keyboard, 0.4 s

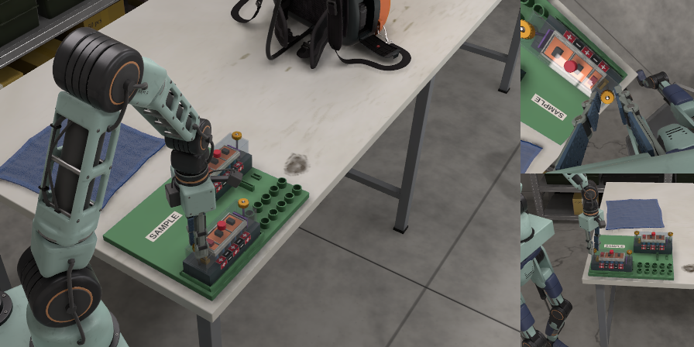R -129 1079 1020, 0 100 0, 37 0 -93, 29. Base. Camera 2066, 0 66 75, 100 0 0

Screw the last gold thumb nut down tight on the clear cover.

> q19
